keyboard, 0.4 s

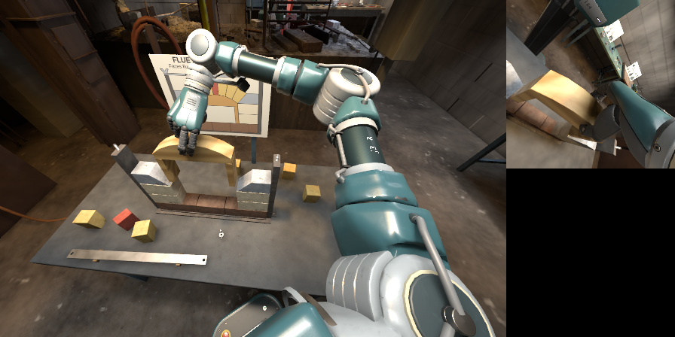R -170 306 359, -34 94 3, -9 0 -100, 44, tips 15 17 124, 23 75 126, 6 75 125, -11 43 56, -22 42 51. Base. Camera 682, 0 75 66, 100 0 0

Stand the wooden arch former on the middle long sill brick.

> f8 x15
